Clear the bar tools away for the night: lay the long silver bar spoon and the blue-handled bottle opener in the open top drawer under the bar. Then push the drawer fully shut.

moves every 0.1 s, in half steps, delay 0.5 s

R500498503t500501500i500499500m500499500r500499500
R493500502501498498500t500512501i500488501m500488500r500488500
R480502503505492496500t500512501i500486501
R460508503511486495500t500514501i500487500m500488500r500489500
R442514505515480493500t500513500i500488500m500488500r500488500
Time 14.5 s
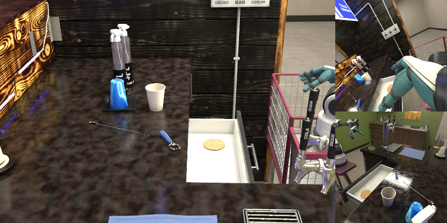C527 R614647589413546519521499598096t515488623i521606624m504606625r487607622e746641571

R426518506517476490500t500512500i500488500m500488500r500488500e463458483
R416518506520472490500t500512500i500488500m500488500r500488500e451450479
R406522506521468488500t500510500i500495500m500488500r500489500
R402524505523468489500t500503500i500495500m500495500r500495500
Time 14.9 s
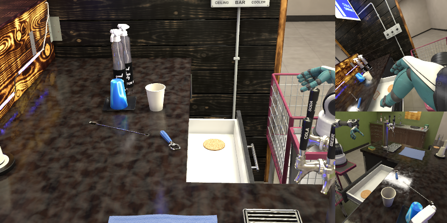C527 R610648589413547516515495599076t515501624i521591625m504594625r488594622e744639570

R405524508523468489500t500502500m500496500r500496500
R411522507520470490500t500499500i500499500m500499500
R411522510521468488500t501512498i500494499m500495499
R414522509523468489500t500501500i500499500m500499500
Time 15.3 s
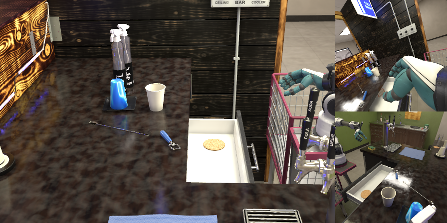C527 R593652589415552506495481598046t515516625i521577625m504578625r488579622e734630565

R416520510521470491500t501512498i500493499m500496499
R417522511520470490500t499497500i500502500m500501500
R422522512521468488500
R421522514523468489500t499494501i500504501e385512448
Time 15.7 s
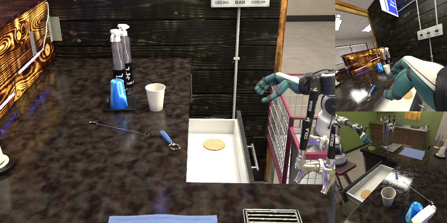C527 R573658590420560497472467590039t515520624i521573625m504574625r488575622e717623555

R425520515521468491500e382520451
R427520516520470490500e379518462
R428520517521470488500e379514476
R430522518523470489500
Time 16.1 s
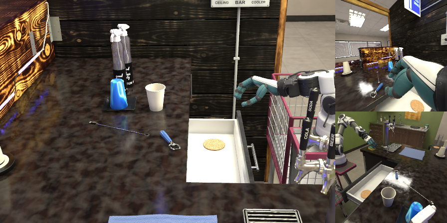C527 R556663592427567490450457576035t515523624i521572625m504573625r488575622e696622544

R434522519523468489500
R436520520521468488500e385502508
R436520523521470488500
R436522523521470488500
